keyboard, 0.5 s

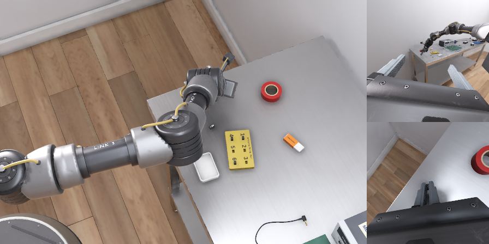R 73 1532 1007, 18 84 51, 94 0 -33, 8. L -612 1249 1040, 98 7 -18, -19 22 -96, 110. Camera 1550, -2 87 50, 100 3 0

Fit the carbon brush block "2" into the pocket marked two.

R> r16 s6 q3 x8
